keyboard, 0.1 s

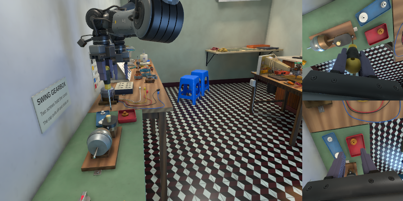R -158 202 907, 0 100 0, 99 0 10, 40. L -186 157 722, 1 100 0, 45 0 89, 30. Base. Camera 409, -2 35 94, 100 4 0

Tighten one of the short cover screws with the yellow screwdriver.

L> f8 s1 x30
